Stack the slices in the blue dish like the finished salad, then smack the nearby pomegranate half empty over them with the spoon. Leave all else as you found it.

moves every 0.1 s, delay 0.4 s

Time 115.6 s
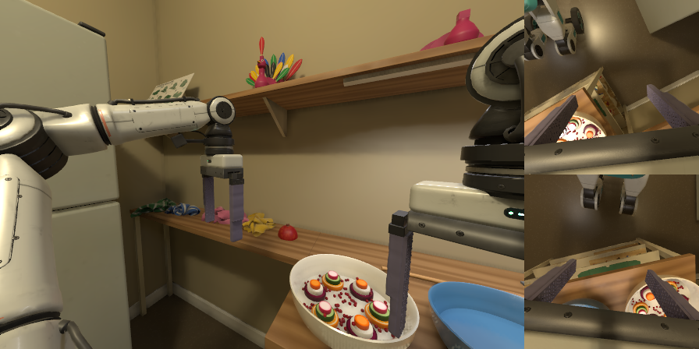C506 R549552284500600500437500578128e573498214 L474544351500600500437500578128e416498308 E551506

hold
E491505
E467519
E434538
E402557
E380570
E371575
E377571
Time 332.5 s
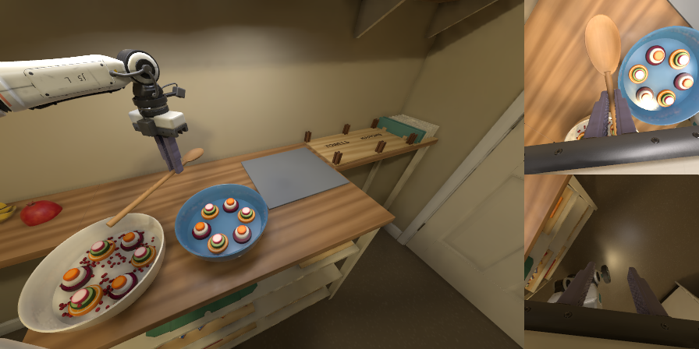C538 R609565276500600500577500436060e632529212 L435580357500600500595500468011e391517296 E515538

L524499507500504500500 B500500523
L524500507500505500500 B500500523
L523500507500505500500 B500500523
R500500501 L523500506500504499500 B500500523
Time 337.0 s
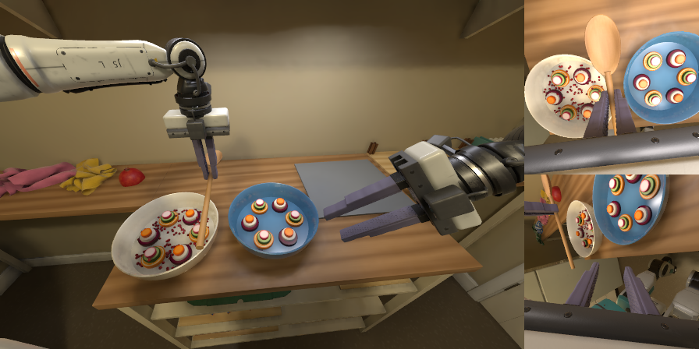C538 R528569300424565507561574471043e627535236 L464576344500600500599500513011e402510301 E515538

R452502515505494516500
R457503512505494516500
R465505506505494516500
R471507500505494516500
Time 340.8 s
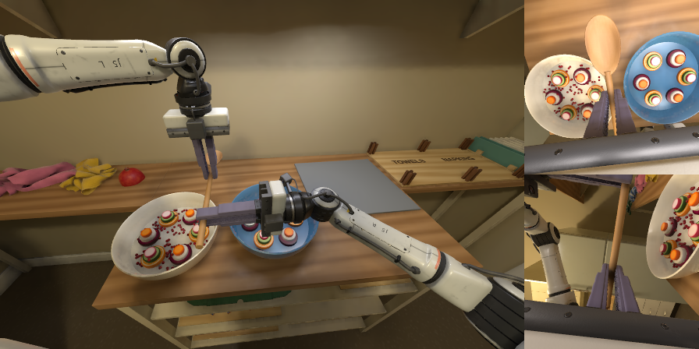C538 R465574308401500486500600500011e588579267 L464576344500600500599500513011e402510301 E515538

hold
L500500500500499500534
hold
R500500500
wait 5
L500496500
L500488500e502492497
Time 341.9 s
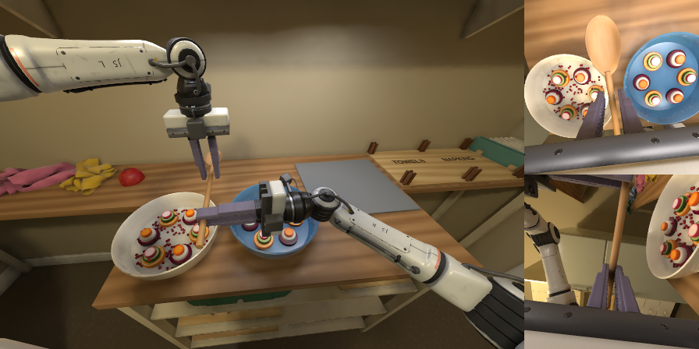C538 R465574308401500486500600500011e588579267 L464576344500600500599500514034e402510301 E515538

R505500498 L499479501501500500514
R513500495 L495471502
R526500492 L485474506504500500539
R539500488 L470485512507499501500
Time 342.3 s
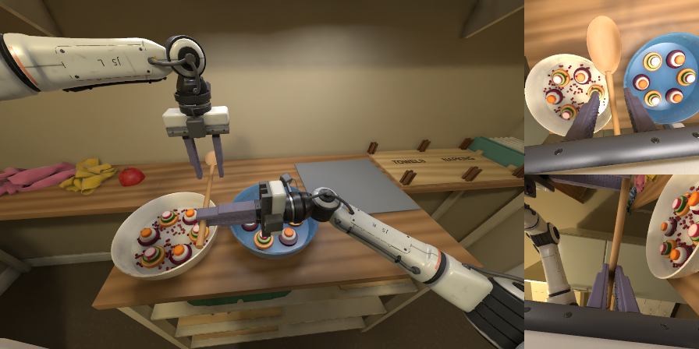C538 R465574308401500486500600500011e588579267 L464574344500600500599500514045e403510301 E515538

R547500484 L458496516510499502540
R549499483 L452502518511499502527
R550499483 L449505520512498502522e467514479
R550498484501499500500 L448506520513498502500e469516478
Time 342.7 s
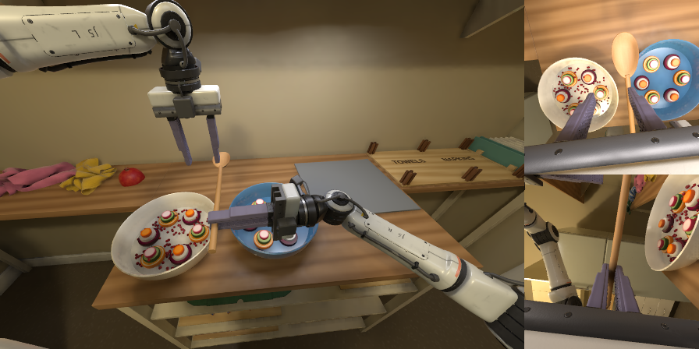C538 R474574305401500487500600500011e593579264 L459564346500600505599500514070e401506298 E515538

R550496484502499501500 L451511519513499503500e471520478
R550493483504499501500 L454518518512499503500
R550491483505499501500e524485468 L456524518512498503500
R550489484506499501500e521483469 L458529517512498503500
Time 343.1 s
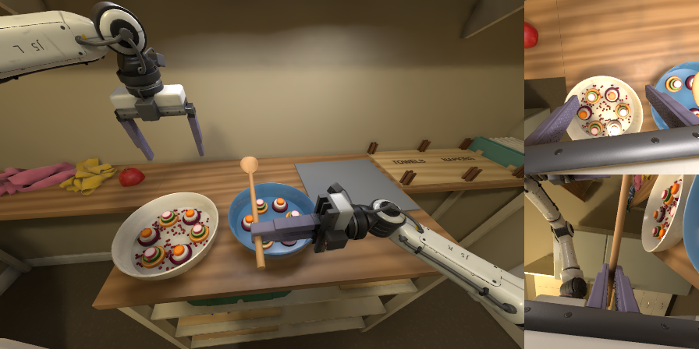C538 R496574298401500487501600500011e609578250 L437565355497598522599499517122e388511290 E515538

R549488484506499501500e518484470 L459532516513498503500
R548489484506499502500e515484471 L459532516513498502500
R541490487506500502500 L459531516512498502500
R530492491504500501500 L459531516512498503500
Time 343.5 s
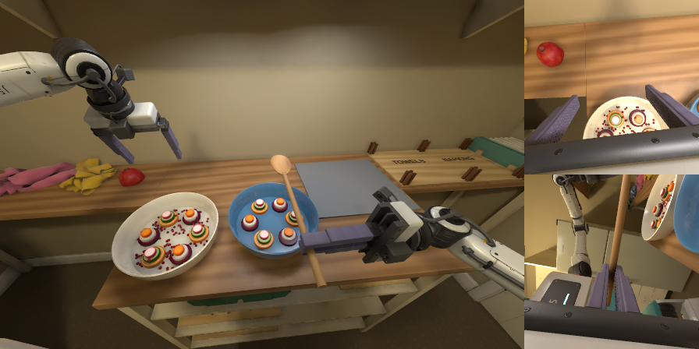C538 R518571290401501487500600506011e620573235 L417573363493592540598500519122e375522280 E515538

R518495495502499500500 L459532516513498503500
R507498498 L459531516513499503500
L458529516513499503500
R500500501501500501500 L456526516513498503500
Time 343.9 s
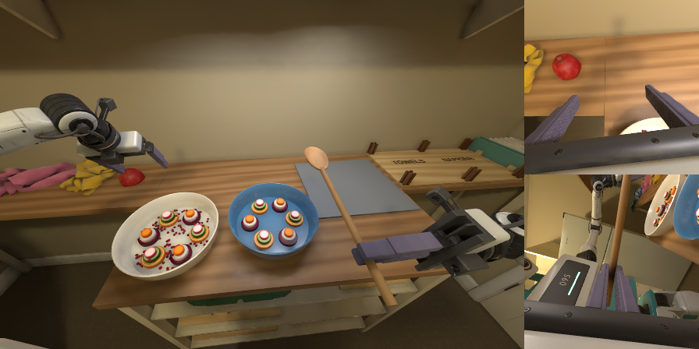C538 R537567284401500487498599514011e627566222 L398588370488582556598500521122e367535270 E515538

L455523517512498503500
L454520517512498503500
R500500500 L460516515511498503500
L471511511508499502500
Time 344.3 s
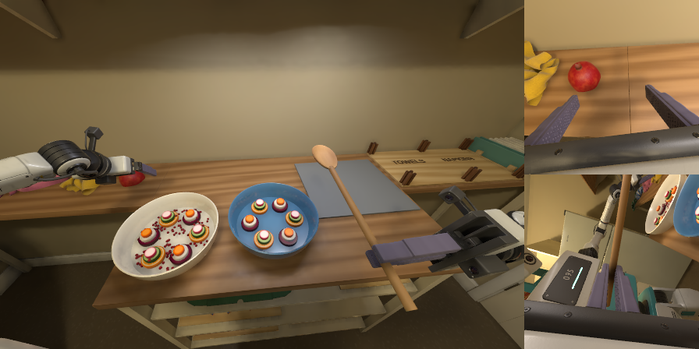C538 R540566283401500486498599515011e628564220 L380601377484569570597500523122e364543261 E515538

L483506507505499501500
hold
hold
hold
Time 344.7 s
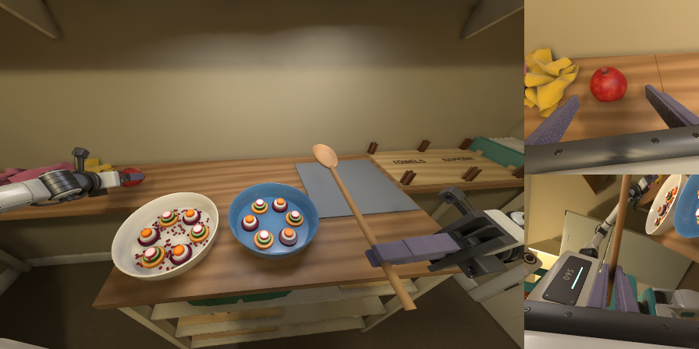C538 R540566283401500486498599516011e628564220 L362610383479556580597500525122e364544260 E515538

L501501503
L502503508
L500507515
Re500500500 L497511522499500500496e511496528
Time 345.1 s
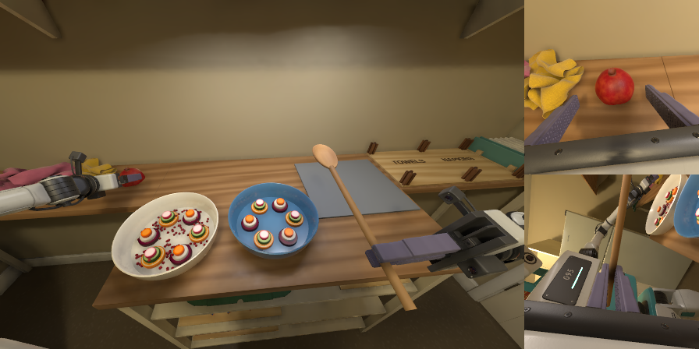C538 R540566283401500486498599516011e628564220 L359611385478554582597500526122e364543262 E515538

L494513524
L494514522500500500500
L496509520501500500496
L497509515e510509515
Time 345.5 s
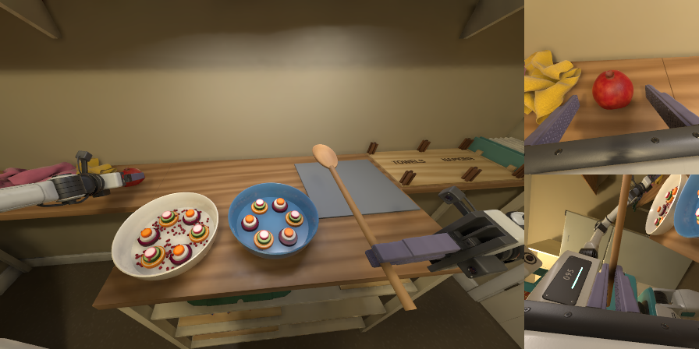C538 R540566283401500486498599516011e628564220 L359613390478554581597500526122e366542267 E515538

L497506511500500500496e507508510
L497504507e505504506
Le502502503
hold
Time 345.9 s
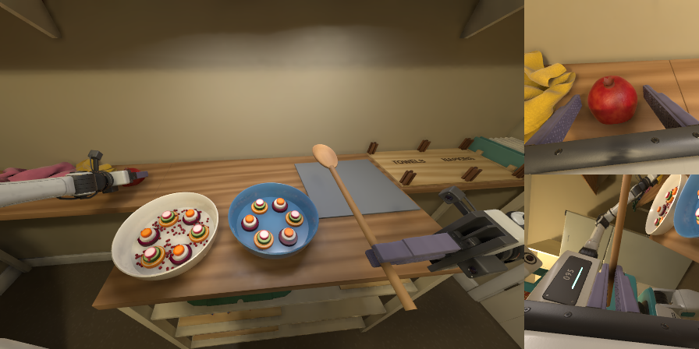C538 R540566283401500486498599516011e628564220 L357618399479554581597500526114e372542279 E515538

hold
L500500500500500500496
hold
L500500500500500500496
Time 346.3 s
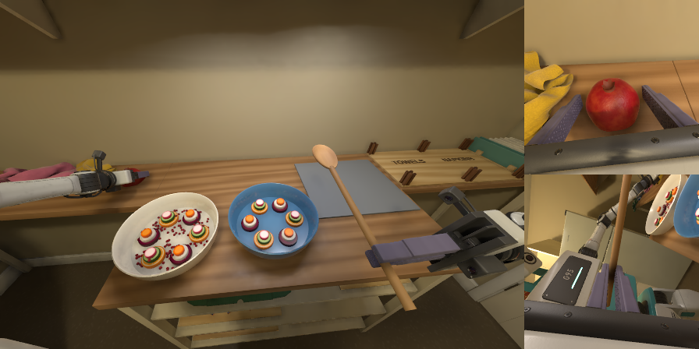C538 R540566283401500486498599516011e628564220 L356620402479554581597500526110e374545282 E515538

hold
L500500500500500500496
hold
L500500500500500500496
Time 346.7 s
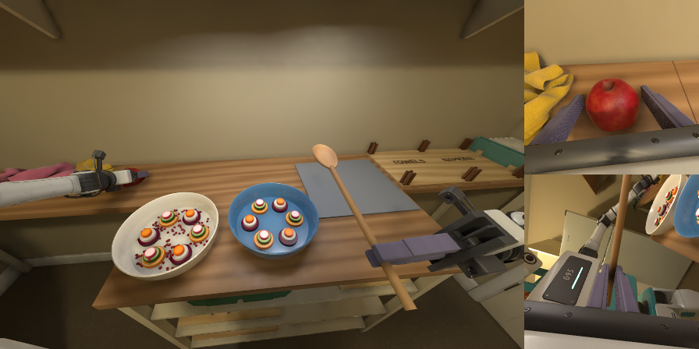C538 R540566283401500486498599516011e628564220 L356620402479554581597500526102e374545282 E515538

hold
L500500500500500500496
hold
L500499500500500500496
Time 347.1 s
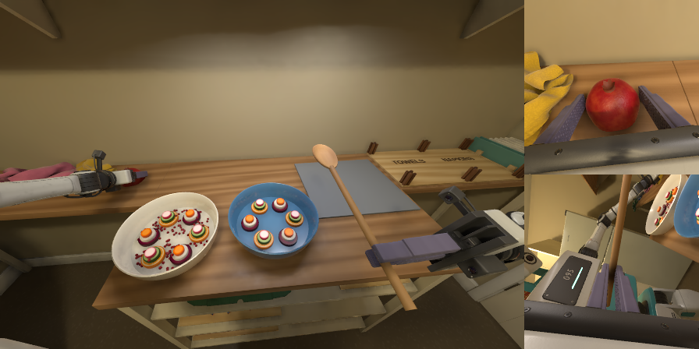C538 R540566283401500486498599516011e628564220 L356620402479554581597500526094e374545282 E515538

L500493500
L501485500500500500496
L507476499500503500506e493494488
L515468498500507500506e488494482
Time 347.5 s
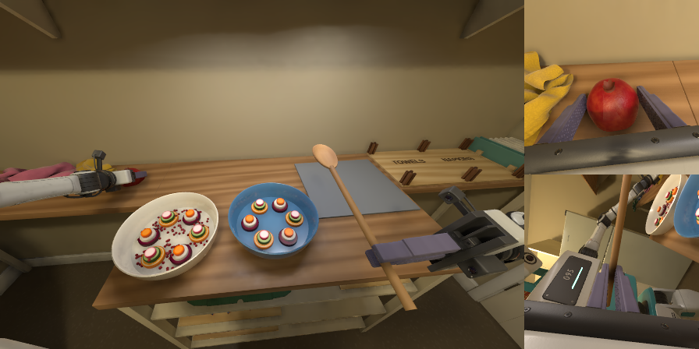C538 R540566283401500486498599516011e628564220 L356620402479554581597500526091e374545282 E515538

L527466496501512500506e488494480
L539467496501516500506
L546476495500517500500
L551487493500517500506
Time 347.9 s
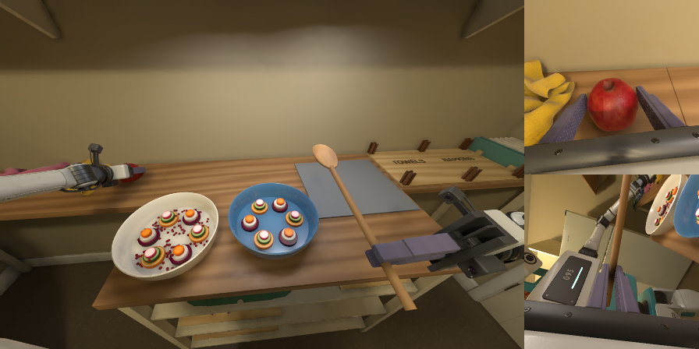C538 R540566283401500486498599516011e628564220 L358612401481555582597500523089e372543280 E515538

L554495493501518500500
L555498492501518500500
L556500491500517500500
L557499491500517500500
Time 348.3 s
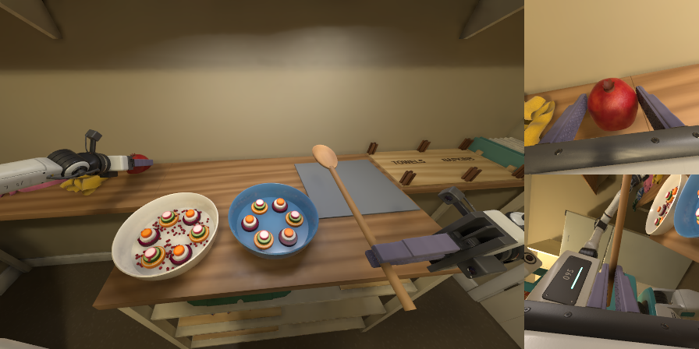C538 R540566283401500486498599516011e628564220 L376601399500555584600499500088e368541272 E515538

L557499491500518500500
L555499490500518500500
L555499490500517500500
L555499490500517500500e506499514
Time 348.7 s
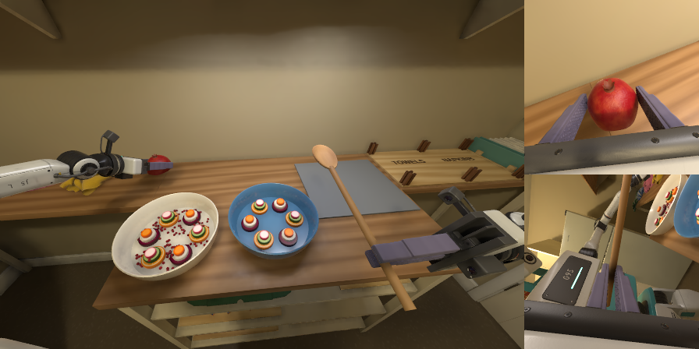C538 R540566283401500486498599516011e628564220 L400600395522554581596499474088e368541271 E515538

L555499489500518500500e508499516
L555499489501518500500e510501517
L555499489501517500500
L554499489500517500500
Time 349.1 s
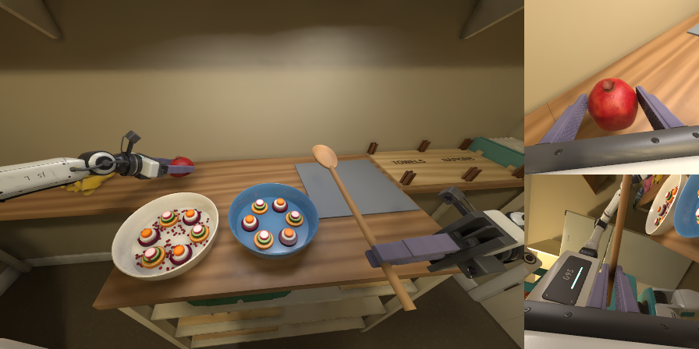C538 R540566283401500486498599516011e628564220 L425600391543554572586499449088e370541275 E515538

L553498489500517500500
L553499489500517500500
L553499488500517500500
L553499488500517500500
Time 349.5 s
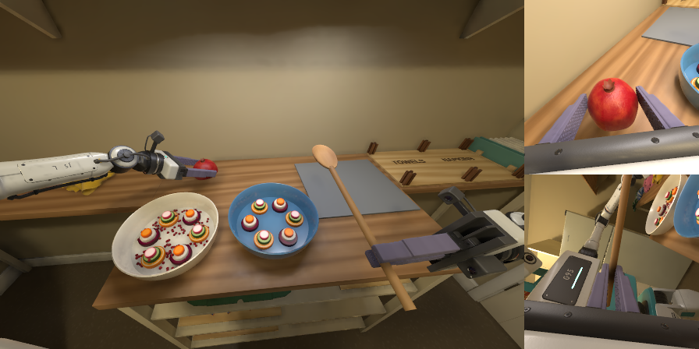C538 R540566283401500486498599516011e628564220 L449600386561554558569500428088e374541282 E515538

L553500488500517500500e527505526
L553500488500517499500e529506524
L552501489501517499500e533508525
L549503489501516500500
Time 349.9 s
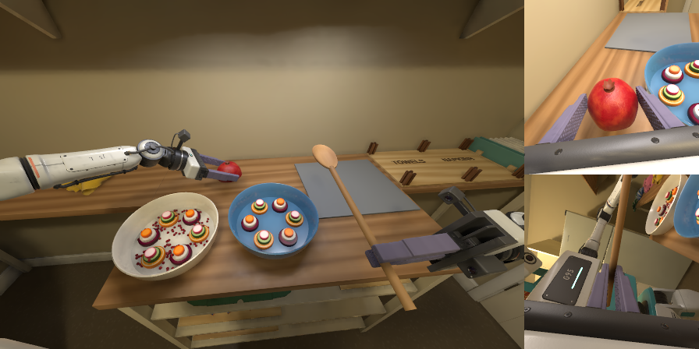C538 R540566283401500486498599516011e628564220 L473599381574554540548500412088e382544292 E515538

L539502491500512500500
L527499493500508500500
L513500496500504500500
hold
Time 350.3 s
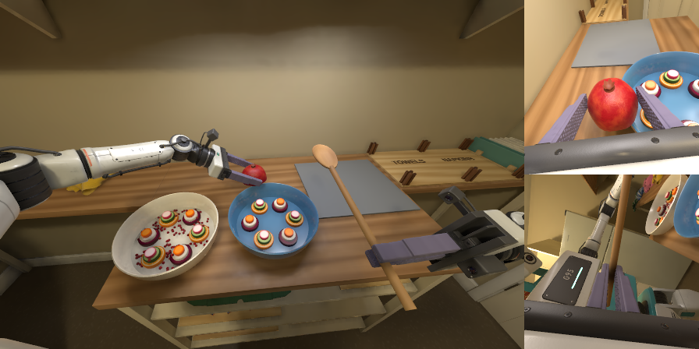C538 R540566283401500486498599516011e628564220 L497600376582554519523500403088e395546303 E515538

hold
hold
L500500500
L500500500500501500506
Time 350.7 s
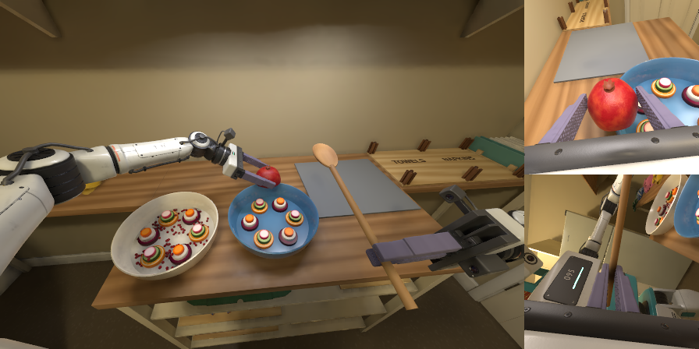C538 R540565283401500486498599516011e628564220 L507600374584554510512500401088e405548309 E515538

L499501500
L499503499
L499506499
L499507500
L499505500
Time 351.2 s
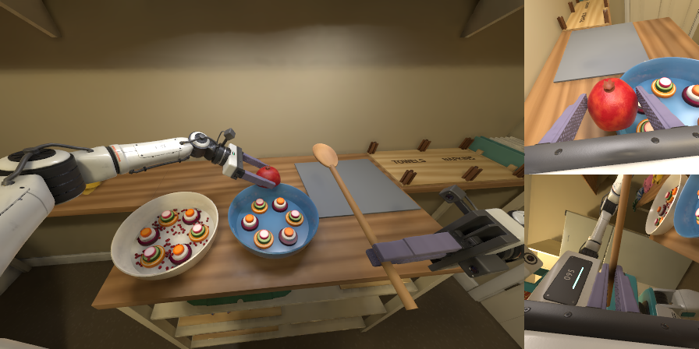C538 R540565283401500486498599516011e628564220 L507600374584554510512500401088e405548309 E515538

L499504499500500500515
hold
hold
hold
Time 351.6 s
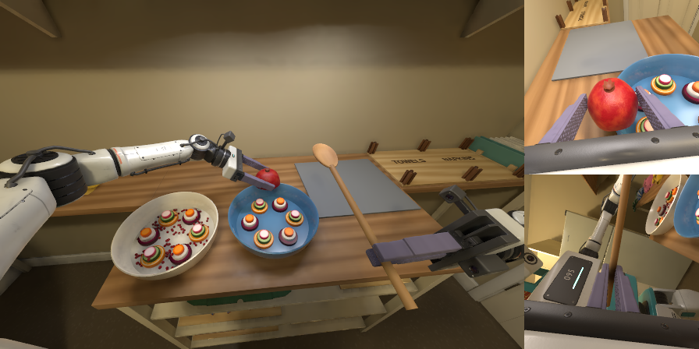C538 R540565283401500486498599516011e628564220 L506602373584554509511500401088e405550309 E515538

hold
hold
L500502500
L500505500
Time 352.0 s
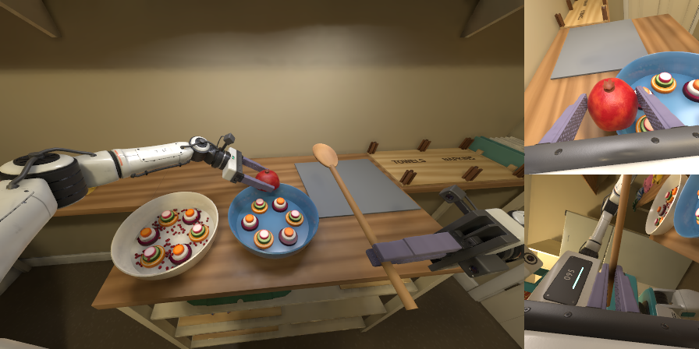C538 R540565283401500486498599516011e628564220 L506604373584554509511500401088e405550309 E515538

L500508500
L501511500
L501512500
L501512500
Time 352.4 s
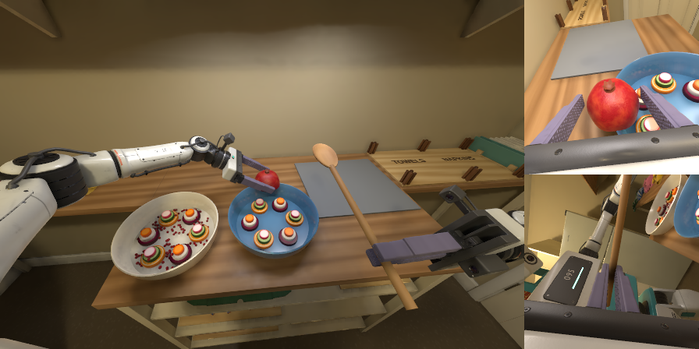C538 R540565283401500486498599516011e628564220 L506604373584554510511500401103e405550309 E515538

L501509500
L500505500
hold
hold
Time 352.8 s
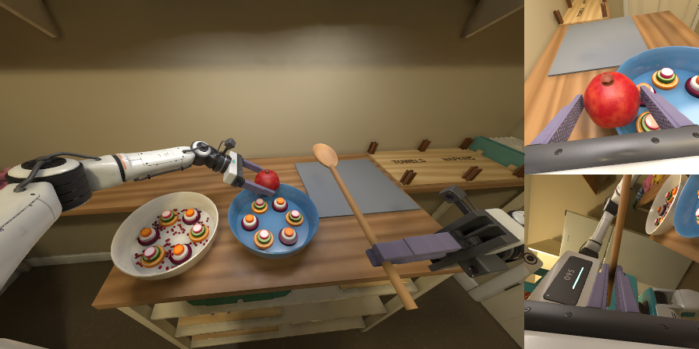C538 R540565283401500486498599516011e628564220 L506608373584554509511500401103e406553309 E515538

L500500499500500500496
hold
hold
hold
L500500501500500500496
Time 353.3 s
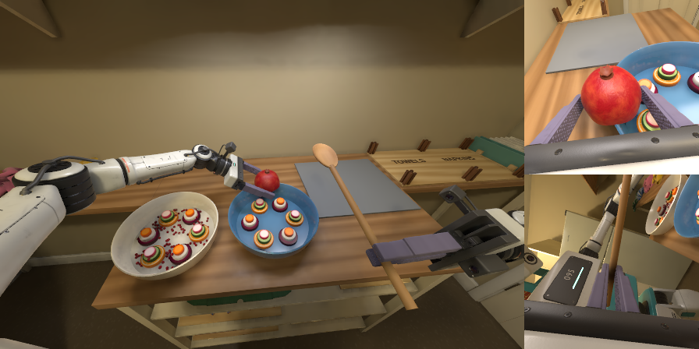C538 R540565283401500486498599516011e628564220 L506611373584554509511500401103e407554309 E515538

hold
L500500500500500500496
hold
R499500500 L500499500500500500496
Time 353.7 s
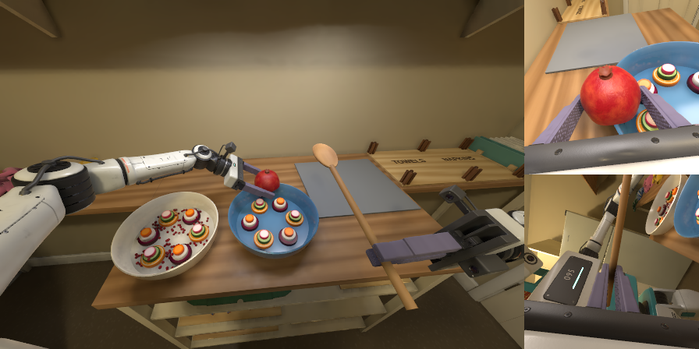C538 R540565283401500486498599516011e628564220 L506611373584554509511500401099e407554309 E515538

R494500499 L500494500
R488500499 L500488499500500500496
R478499498 L500480498500501500506
R470499497 L501477494501502500506
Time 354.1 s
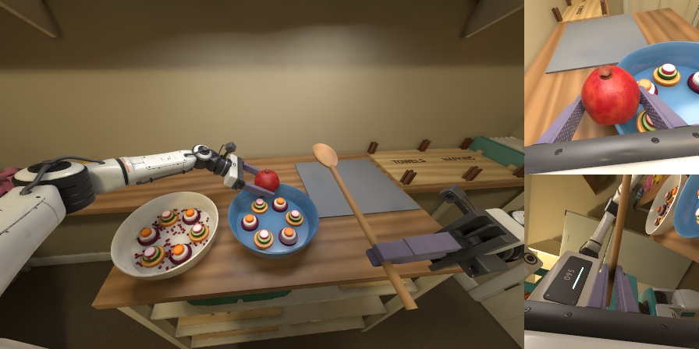C538 R540565283401500486498599516011e628564220 L506611373584554509511500401094e407554309 E515538

R466500497 L503480481501504500506
R465500496 L504486469500507499506
R466500496 L504491461500509499500e486491493
R468500497 L505493457500509500506e488492494
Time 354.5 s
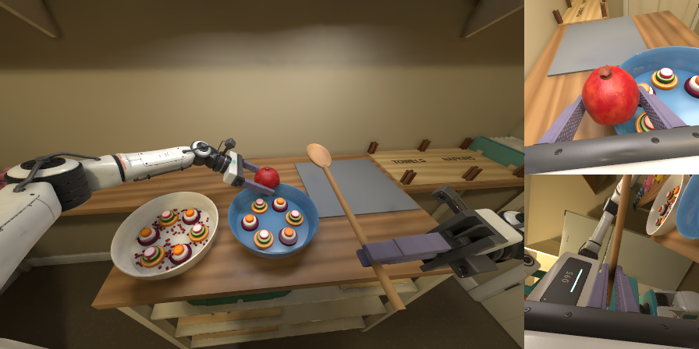C538 R535565283401500486497599516011e628565222 L506606373584554509511500401091e406552309 E515538

R476500498 L505493455499510500500e488495493
R485500499 L505494457499510500500
R493500499 L504495466500508500500
L503496476500506500500
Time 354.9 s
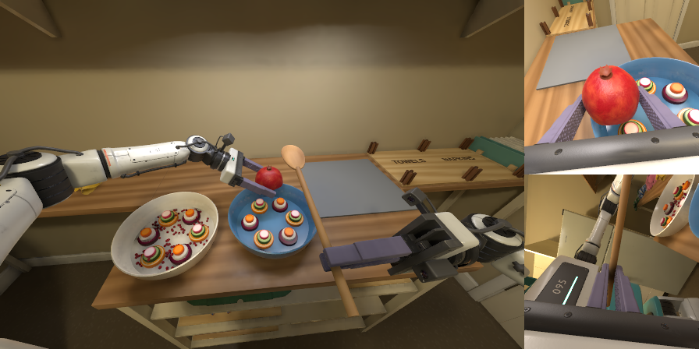C538 R519565281401500486498599516011e625569226 L508600361584554502502501400090e400548306 E515538

R500500500 L501498488
hold
L500500499
hold
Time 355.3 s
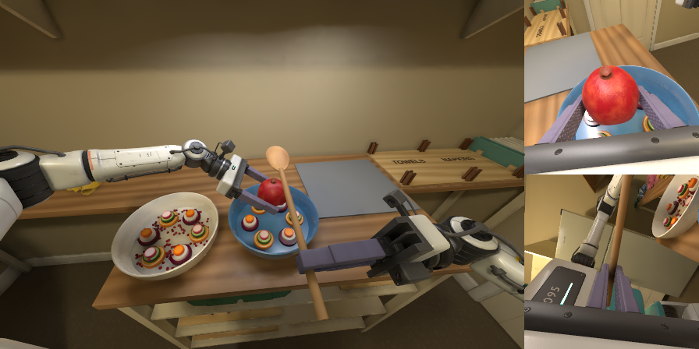C538 R512566281401500486498599516011e623571230 L510597343584554491488501401090e396546304 E515538

R499493499501500500500 L500503500
R498458495508500501500 L500519501
R497438492511500501500 L500522501
R499511504489500498500 L500459503
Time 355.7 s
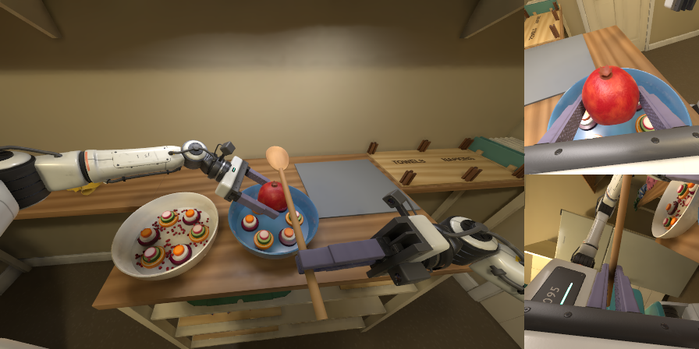C538 R512566281401500486498599516011e623571230 L510597340583554488486500401090e395546303 E515538

R503594517464500496500e490525498 L500392506500500500500e495452499
R505542509485500500500e495511500 L501455506e501477502
R503429497524501502500 L503571505e511532506
R499445500516501498500 L501558505e507528504
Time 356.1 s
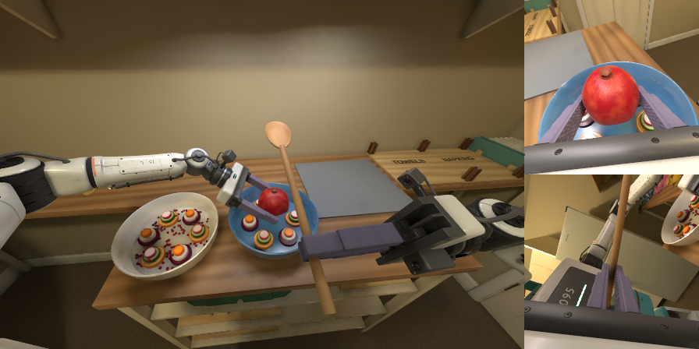C538 R511551279401501487498597525011e625566231 L510603340583554488486500401090e396549303 E515538

R498555511479500495500 L500447506e497478498
R504570512475500497500 L503426506e500465501
R509466500512500502500 L504533504e509514505
R507418497529501502500 L503593505499500498500e512546505
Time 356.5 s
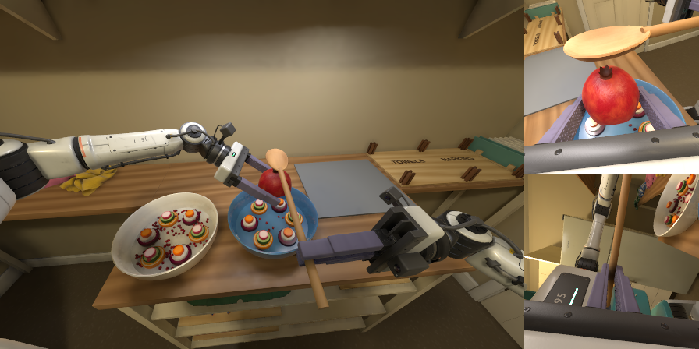C538 R512556283401499486496599517011e623568233 L511594343583555487485500401090e397545305 E515538

R499487501510500499500 L499547502
R497550505492500499500 L499488500
R499542502492500500500 L500481499
L500496499
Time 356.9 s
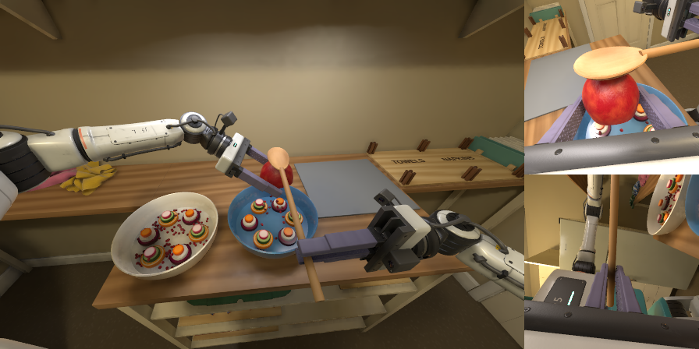C538 R513561286401499486498599511012e622569234 L512589345582555488485500401090e398542306 E515538

hold
hold
hold
R500500500501500501500
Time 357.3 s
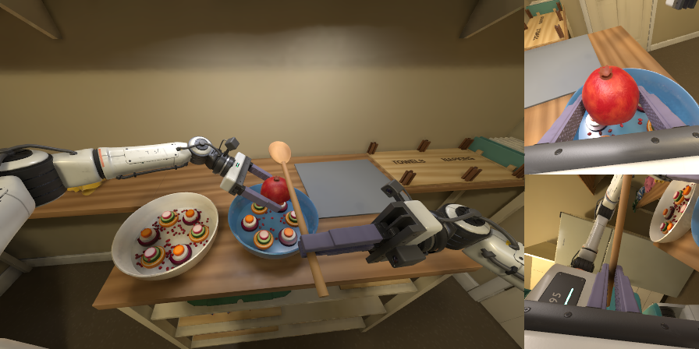C538 R513566286401500487498599515011e622571233 L512597346583554488486500401090e399547306 E515538

R498477497505500501500 L500510500
R495437492513500502500 L500528500501500501500
R498470497501500500500 L500494501
R507567512472500497500e500502499 L502413504500500501500e497457501
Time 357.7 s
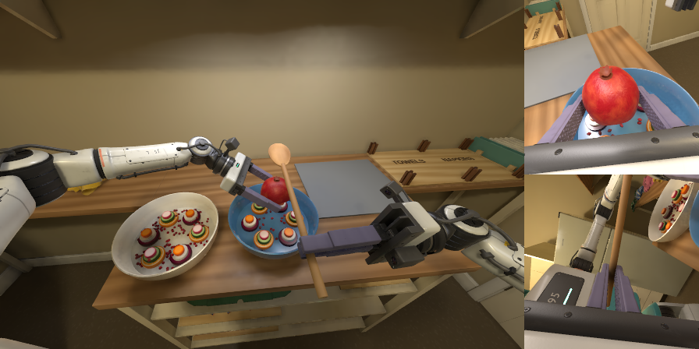C538 R513566286401501487499599514011e622571233 L512597345583554488486500401090e400547306 E515538

R513576514473500498500e493521495 L505417505
R510469500511500502500e500501498 L507530503
R503429496521501500500e508479502 L507573504
R502521505490500495500 L504483504
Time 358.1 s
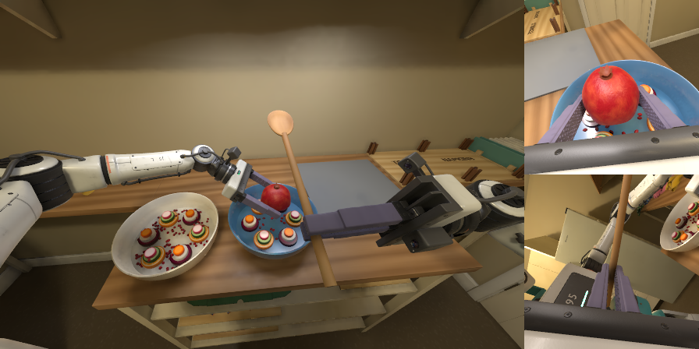C538 R512553285401502487500598521011e624566235 L513600345583554488486500401090e400548306 E515538

R508579511471500495500 L506420504
R513494499501500501500 L508504501e508499504
R511423493525501503500 L508580500e511536504
R502498500499500498500 L503509499
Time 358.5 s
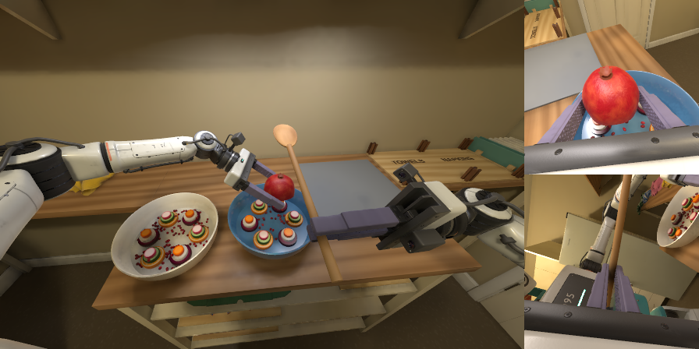C538 R516554287401500486497598520011e624567234 L515598347583555487485499401090e404547308 E515538

R499583505470500495500e492521499 L503418498
R507515495494500500500e501501495 L505480495
R513417487528500504500e512473494 L505587494
R504452494520500501500e507484497 L500577497499500498506
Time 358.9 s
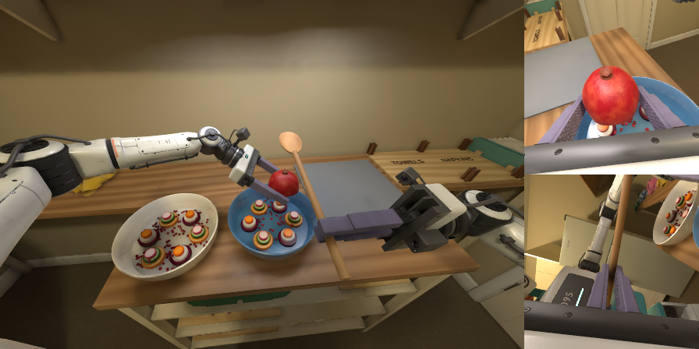C538 R520554289401500487498598519011e624566233 L518597349582555488485500401090e406546309 E515538

R494537502497500498500e496512499 L498506498
R495551502490500500500e493518500 L500480499
R498521500e497507500 L500492498500500501500
hold
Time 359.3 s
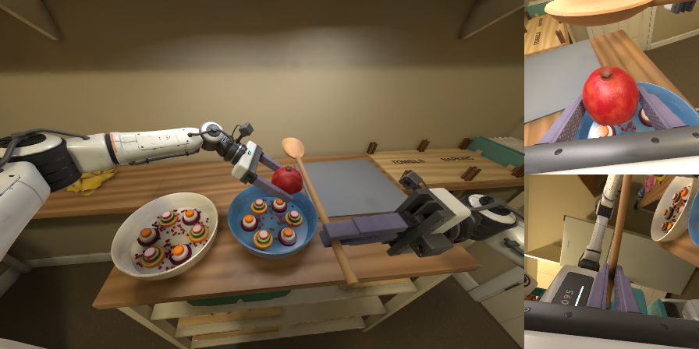C538 R523554288401500487497598519011e625566232 L520597348582556488485500401090e407546310 E515538

hold
hold
R500500500501500500500
hold
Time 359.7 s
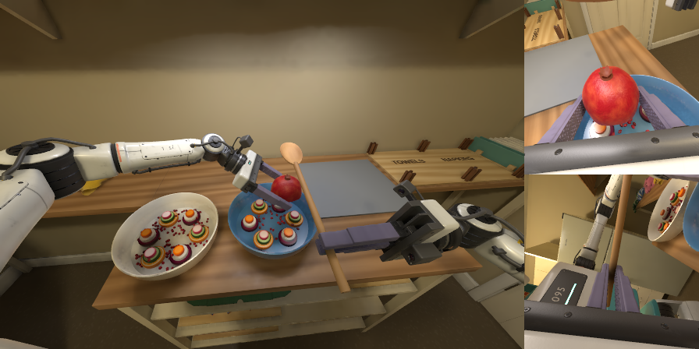C538 R521566288401500486498599514011e623570231 L520597347582556488486500401090e406545310 E515538

hold
hold
R498457496509500502500 L500519500500500502500
R496434492512501502500 L500524500500500504500
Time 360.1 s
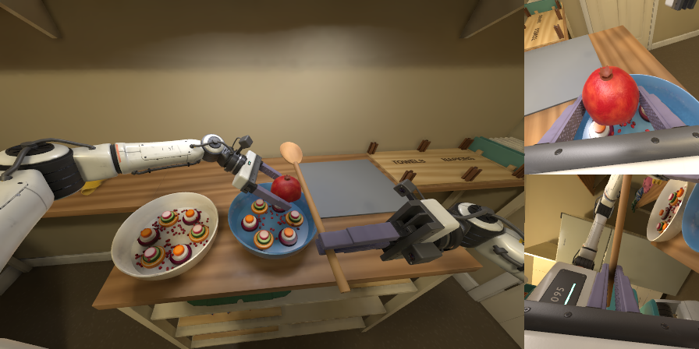C538 R521566288401501486499599515011e624569231 L520597347582555488486500401090e406546309 E515538

R501512500488501497500 L501457499
R508594509464501496500 L502392498500500501500e495445498
R508531498489500501500 L503466495e498479499
R502424485526500503500e511475495 L504578493e506537503
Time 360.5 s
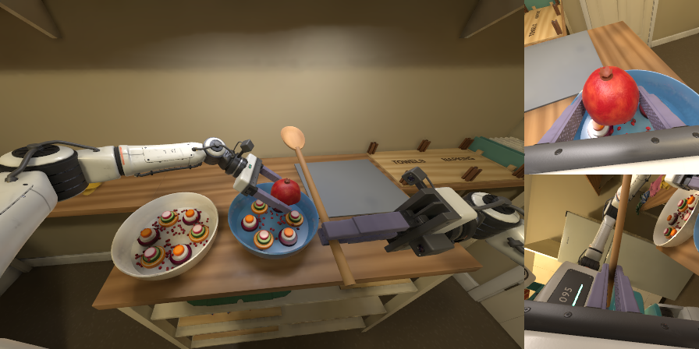C538 R520554287401500487497597523011e624568231 L520603347581557488486499401090e407547310 E515538

R498465492510500498500 L501539495
R500575504473500494500 L500426496
R506548498483500498500 L502449495
R507433486522500503500 L504566492e506528503
